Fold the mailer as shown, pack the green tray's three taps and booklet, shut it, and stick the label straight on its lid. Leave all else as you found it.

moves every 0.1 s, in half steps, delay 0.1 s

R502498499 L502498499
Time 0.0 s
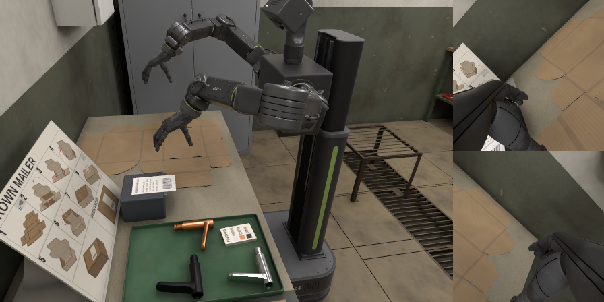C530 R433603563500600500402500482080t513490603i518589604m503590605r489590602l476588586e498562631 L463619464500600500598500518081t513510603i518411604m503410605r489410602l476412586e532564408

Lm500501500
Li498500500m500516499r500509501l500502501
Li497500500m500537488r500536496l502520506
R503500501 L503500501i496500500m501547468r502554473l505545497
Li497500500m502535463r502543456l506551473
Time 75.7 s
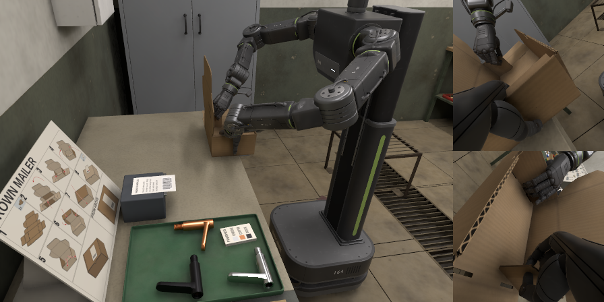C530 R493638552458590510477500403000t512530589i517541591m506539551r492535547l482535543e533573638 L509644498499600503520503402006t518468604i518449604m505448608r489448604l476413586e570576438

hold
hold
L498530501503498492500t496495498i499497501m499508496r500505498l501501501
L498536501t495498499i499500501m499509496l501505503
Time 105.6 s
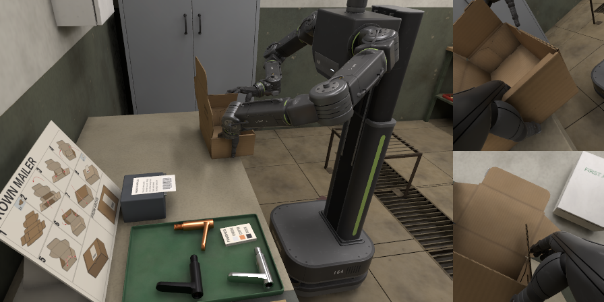C530 R511625556447571455425435486080t513492604i516586605m503587606r489588602l476586587e562596653 L508646496504600494523493403005t514470605i517453604m504452604r490451602l476454592e568574439

R504506479540474487500i503503499
R504508479541476484500i503503498
R502508479539480479500i504504498
R503508481537482475500i504504498
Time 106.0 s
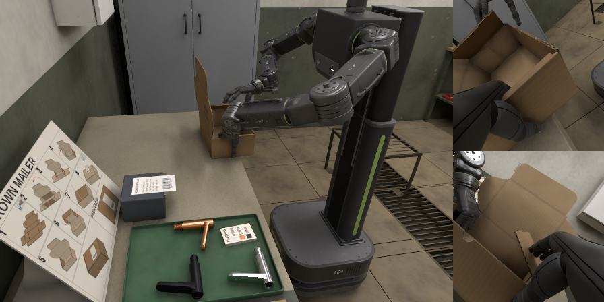C530 R512627554458584465425446461080t513492604i517587605m503587606r489588602l476586587e557591653 L508646496504600493523493403005t514470605i517453604m504453604r490451602l476454592e568574439

R502510484537486470500i503504498
R501512487536490467500i502504498e443468470
R500514489534492463500
R498514490531496462500i501504498m501499500
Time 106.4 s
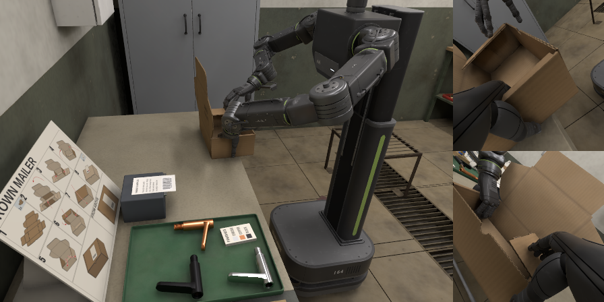C530 R513628552475595481421468447080t513492604i519588604m503588605r489588602l476586587e549587649 L508646496504600493523493403005t514470605i517453604m504452604r490451602l476454592e567574439

R497516493531496460500i499500500
R495518493531494460500i498499500m501498500
R493518499529488461500
R490516502528482464500i499500500
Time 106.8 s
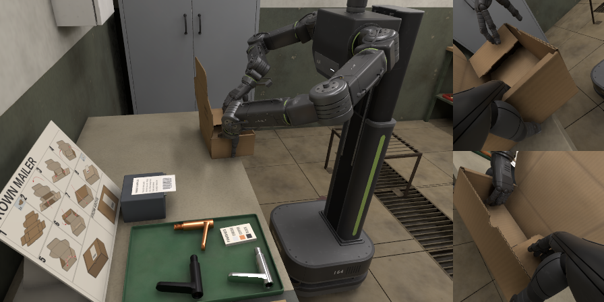C530 R514631552498600500420499440080t513492604i518585606m504587605r490591601l476586587e539582641 L508646496504600493522493403005t514470605i517453604m504452604r490451602l476454592e567574439

R487516506526474469500r500497501
R484514509521468473500r499496502
R483512510515462480500r499495502
R483508510510458487500l500502499
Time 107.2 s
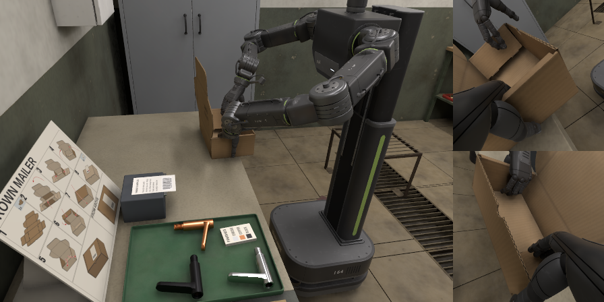C530 R512633554512598514433519428080t513492604i518587605m504587605r490589602l476586586e535577638 L508646496504600493522493403005t514470605i517453604m504452604r490451602l476454592e567574439

R481506511506454493500r498496501
R481506511503454497500r498497501l500499501
R479506512500454500500l500498501e498484505
R476508511496454502500r498499500e498484505
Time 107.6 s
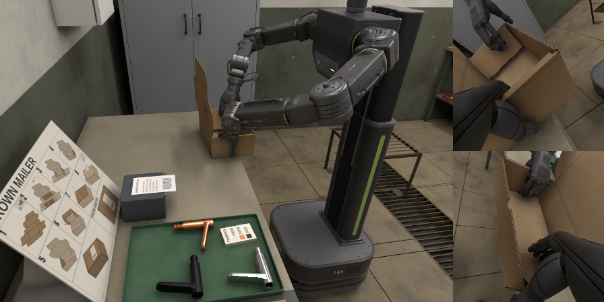C530 R509633556510598519455522414080t513492604i518587605m504587605r490586603l476586587e534575639 L508646496504600493522493403005t514470605i517453604m504452604r490451602l476454592e567574439

R474510509495454502500
R468512507490454502500r498500500
R467514506490454502500r498500500
R465516505487454501500r498500500
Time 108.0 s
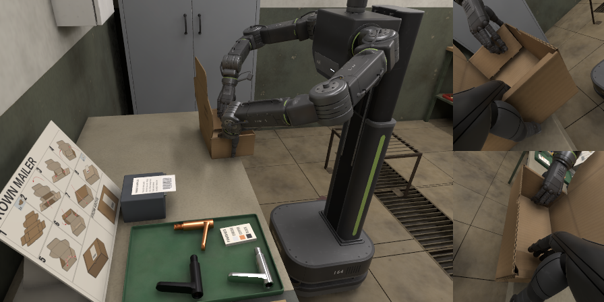C530 R505635557504599517480517404080t513492604i518587605m504587605r490586602l477584588e534573639 L508646496504600493523493403005t514470605i517453604m504452604r490451602l476454592e567574439

R461518502486456502500r498500500
R456520500483456501500r498500500
R452522495480458500500
R449522494480458500500
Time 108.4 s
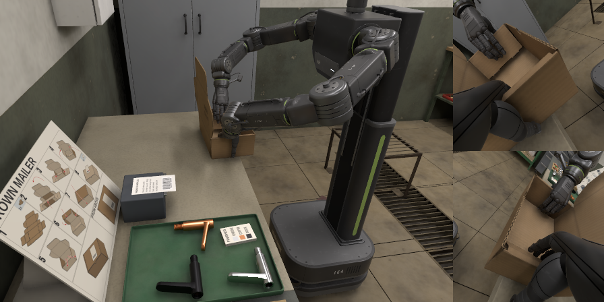C530 R498638557501600508506508400080t513492604i518587605m504587605r488588602l477584588e533576637 L508646496504600493523493403005t514470605i517453604m504452604r490451602l476454592e567574439

R458520494483466501500r500499501
R474512496489478500500
Rr501499500
R495502498m499499501r501500500
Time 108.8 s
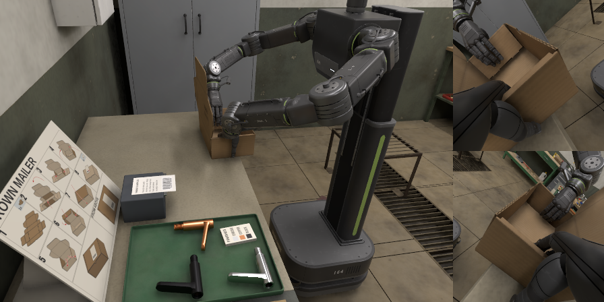C530 R493640556501600500521500402080t513492604i518587605m504588605r488587603l477584588e532579633 L508646496504600493522493403005t514470605i517453604m504452604r490451602l476454592e567574439

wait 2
Ri500501500m500501500r500498500
Rt501504501m500500499r500494501
R499502498t502513503r498494501
Rt501514502i500502499m500497500r501501500
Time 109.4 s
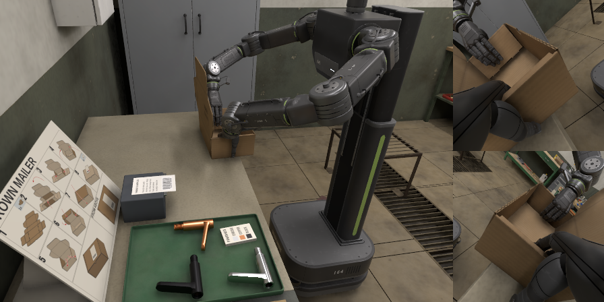C530 R493640556500600500521500402079t514496605i518588604m504589605r489586603l477584588e532580632 L508646496504600493522493403005t514470605i517453604m504452604r490451602l476454592e567574439

Rt501514502i501494502m500494501r501496501
Rt501514501i502494502m499494501r501494501
Rt501513500i503494502m498497501r500494501
Rt501513499i502494501m498494500
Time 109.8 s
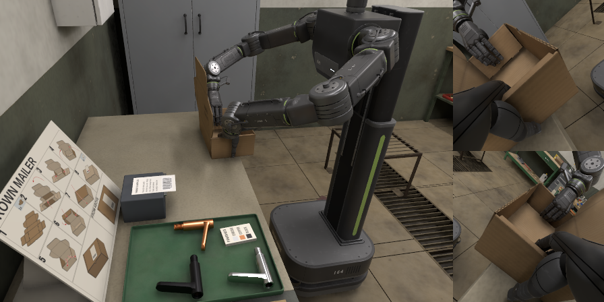C530 R493640556500600500521500402057t515514607i520584606m503585606r489583603l477585587e532580632 L508646496504600493522493403005t514470605i517453604m504452604r490451602l476454592e567574439

Rt502513498i502494501m498494500r500497500
Rt502512498i502494501m499494500r500497500
Rt502511498i502494501m500494500
Rt501510498i501494501m501494500
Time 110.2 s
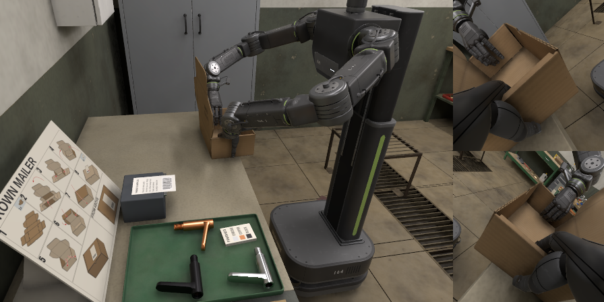C530 R493640556500600500521500402038t517528605i521577607m501579606r489580603l477585587e532580632 L508646496504600493522493403005t514470605i517453604m504452604r490451602l476454592e567574439

Rt501510498i501495501m501494500
Rt501508498m501494500
Rt500509497i500497500m501494499
Rt499510497i500497500
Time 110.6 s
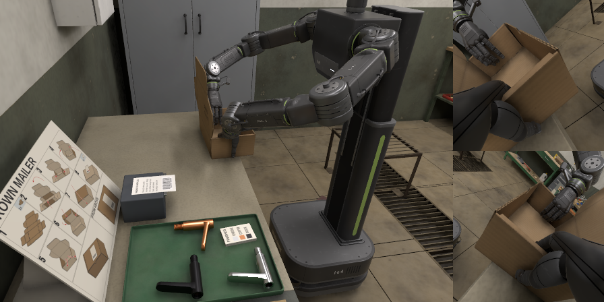C530 R493640556500600500521500402025t518535604i522573608m502573606r489580603l477585587e532580632 L508646496504600493523493403005t514470605i517453604m504452604r490451602l476454592e567574439

Ri500496500m501495499
Rt499510497i498503500r500497500 L507528495500498491500
Rt499509497i497494500m501497500r499494500
Rt499507497r498494500
Rt499505498i499494500r498494500
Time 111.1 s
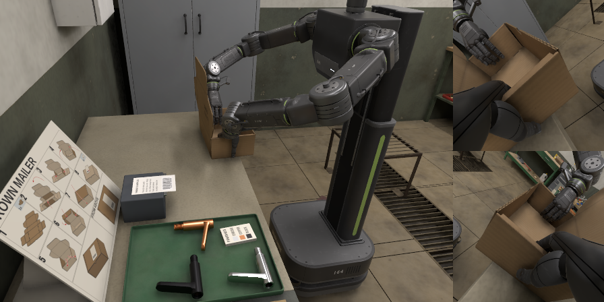C530 R493640557500600500521500402023t516536604i520572608m503572605r489575603l477585587e532580632 L508646496504600493523493403005t514470605i517453604m504452604r490451602l476454592e567574439

Rt499505498m500496500r498494500
Ri500498500r499494500
Rr500494500
Rt500507498m500497500r500494500
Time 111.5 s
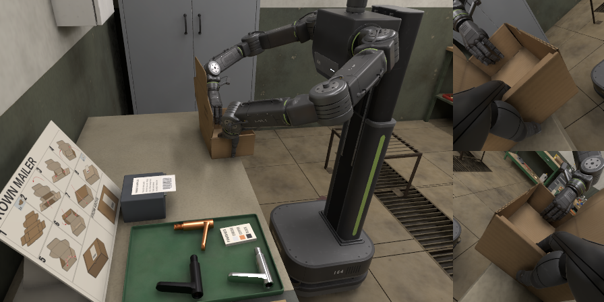C530 R493640556500600500521500402023t516534605i520570608m503570606r487569603l476585588e532580632 L508646496504600493523492403005t514470605i517453604m504452604r490451602l476454592e567574439

Rt500508497r499494500
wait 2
R498508496498500501500
R499514494497500499500
R500520491495502498500
R500522491
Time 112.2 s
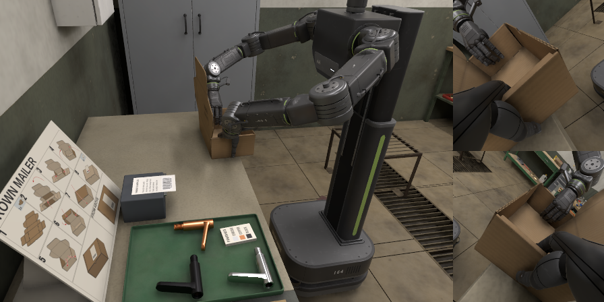C530 R493640556500600498521498402023t516533605i520569609m503569606r486568604l476585588e532580632 L508646496504600493523492403005t514470605i517453604m504452604r490451602l476454592e567574439

R500522491497502499500t499508497i500498500
Ri500499500
Rt500508498m500498500r500497500
hold
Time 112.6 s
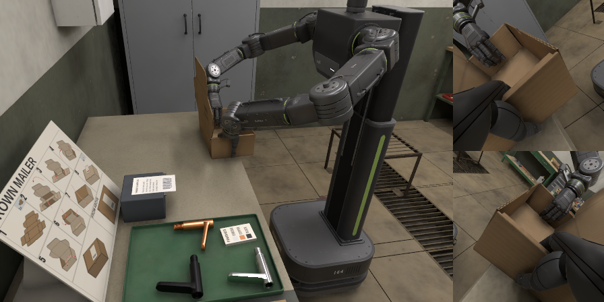C530 R493642555500600496521496402025t515530605i520568609m503568606r486567603l475585588e533582632 L508646496504600493523492403005t514470605i517453604m504452604r490451602l476454592e567574439

hold
Rt500510497
Rt499511497i498503500m500497501r503495499
hold
Ri499502500
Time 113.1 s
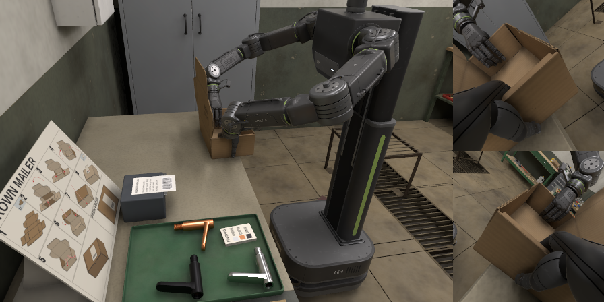C530 R493642555500600496521496402026t515530606i518569609m503568606r488567603l476585588e533582632 L508646496504600493523492403005t514470605i517453604m504452604r490451602l476454592e567574439

Rr500496500
hold
hold
Rt500511497
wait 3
R498500496
R498494496
R498492496
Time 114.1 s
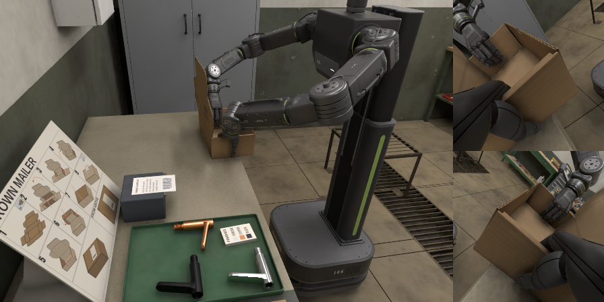C530 R493642555501600496521496402026t515530606i518570609m503568607r488567603l476585588e533582632 L508646496504600493523492403005t514470605i517453604m504452604r490451602l476454592e567574439

hold
hold
hold
R500500496
hold
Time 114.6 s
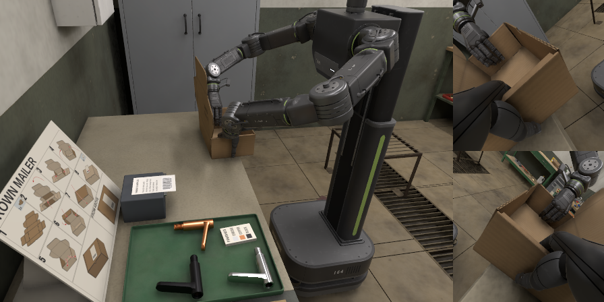C530 R493641555501600497521497402026t515530606i518571608m503567607r488567603l476585588e533581632 L508646496504600493523493403005t514470605i517453604m504452604r490451602l476454592e568574439

Rt499510497i500502500m500494499r501495499
Rt499511497i501494500m500495499
hold
Ri501494500
Ri501494500
Rr500497500
Ri501494500m500497500
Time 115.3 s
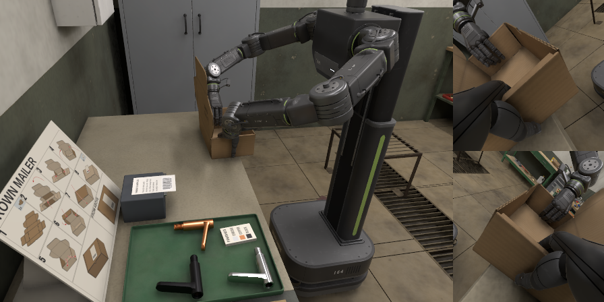C530 R493641555501600497521497402024t515529606i520566609m503566607r488566603l476585587e533581632 L508646496504600493523493403005t514470605i517453604m504452604r490451602l476454592e568574439

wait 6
R501500497
hold
hold
hold
Rr500497500
R498502496m500496499r501496500
R498504496r501496499
hold
hold
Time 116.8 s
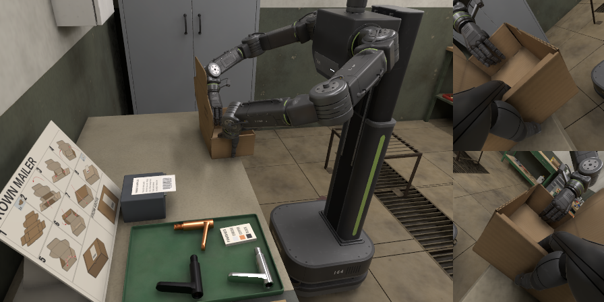C530 R493641555501600497520496402024t514529606i521565609m503566607r489565603l476585587e533581632 L508646496504600493523493403005t514470605i517453604m504452604r490451602l476454592e567574439

hold
Rt500517493i497507499m501495499r501494499
Rt500520491i498500499m501488499r501489500
Rt500524490
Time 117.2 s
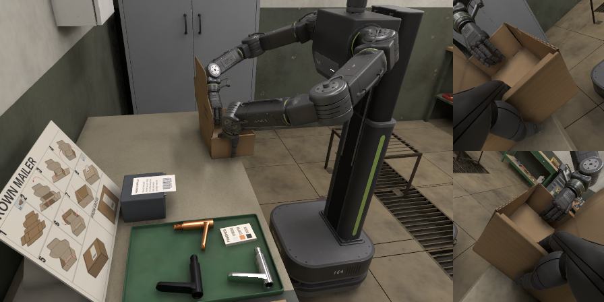C530 R493641555501600497521496402024t515530605i519568608m503565607r489565603l476585587e533581632 L508646496504600493523493403005t514470605i517453604m504452604r490451602l476454592e567574439

Rt500529486i499498500
Rt500531485
Rt501531485
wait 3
R499500498497500497500
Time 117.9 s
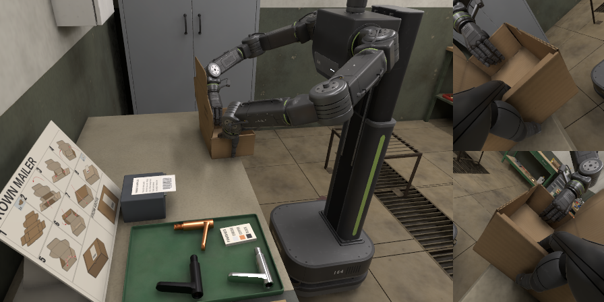C530 R493641555500600496521496402023t514530605i518566608m503565608r489564604l476585587e533582632 L508646496504600493523493403005t514470605i517453604m504452604r490451602l476454592e567574439

R499498498492500497500
R499498498487500495500
R499498498485502496500
R499498498485502496500
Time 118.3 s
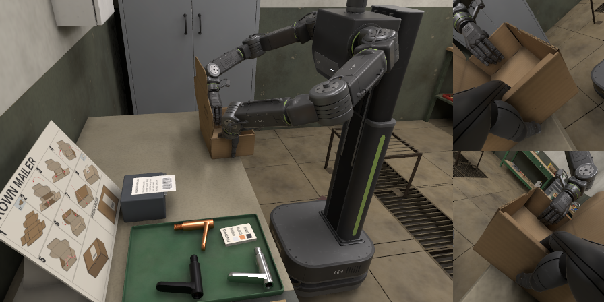C530 R493641555502599490521489403022t514531605i518567608m503565608r489564605l476585587e534583633 L508646496504600493523493403005t514470605i517453604m504453604r490451602l476454592e568574439

R499498498485502496500
hold
hold
hold
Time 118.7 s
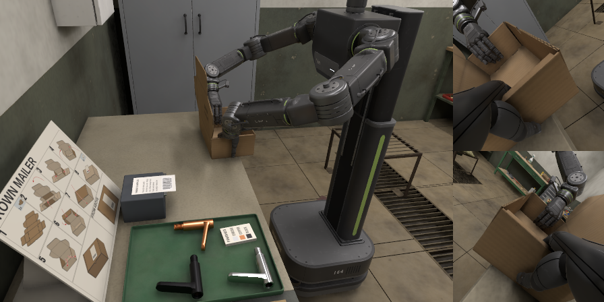C530 R493641556504599483521483404020t514532605i518566608m503564608r489564605l476585587e535584634 L508646496504600494523493403005t514470605i517453604m504453604r490451602l476454592e568574439

R499500494
hold
hold
Ri500502500m500493499r501493499
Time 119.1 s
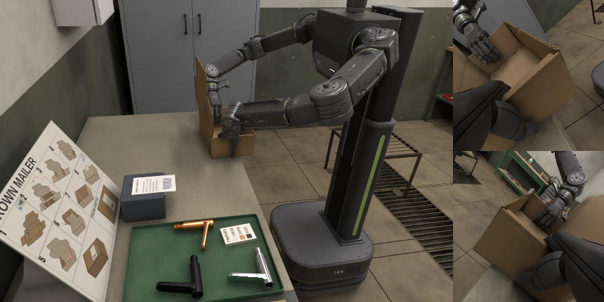C530 R493641556504599483521483404020t514532605i518566608m503564608r489564605l476585587e535584634 L508646496504600494523493403005t514470605i517453604m504453604r490451602l476454592e568574439

Ri500508499m500514500r500515500
Rm500515501r500517500
Ri500508498m501515500r500517499
Ri500507498m500510499l500499500
Ri499507497m500500499r500499500
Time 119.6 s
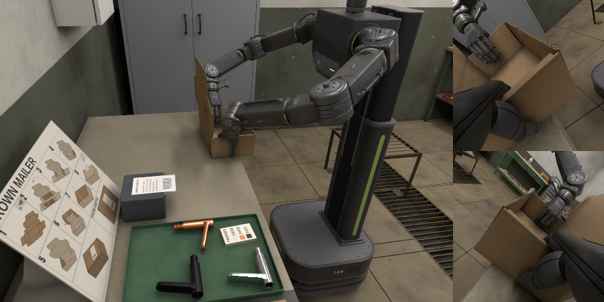C530 R493641556504599484521483404031t514534604i518576607m503580609r489582605l476586587e535584634 L508646496504600494523493403005t514470605i517453604m504453604r490451602l476454592e568574439

Ri499507497m500495500r500495500
hold
Ri501499501m500492500r500496500l500499501
Rm500490499
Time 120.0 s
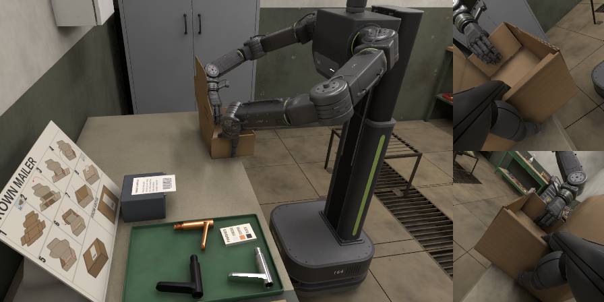C530 R493641556504599484521483404034t514534604i517584603m503579609r489579604l477583588e535584634 L508646496504600494523493403005t514470605i517453604m504453604r490451602l476454592e568574439

Rm499488499
hold
Rm499495500
Rm500501500
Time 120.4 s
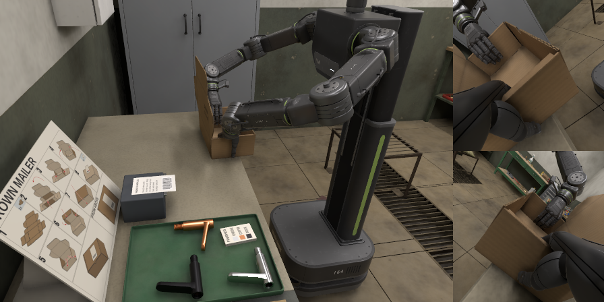C530 R493641556504599484521483404028t514535604i518581605m503570608r489576604l476583588e535584634 L508646496504600494523493403005t514470605i517453604m504453604r490451602l476454592e568574439

hold
R500502489504500500500m501506500e491488495
R500504489517500503500m502509500e486480493
R500506491528500505500m502510500
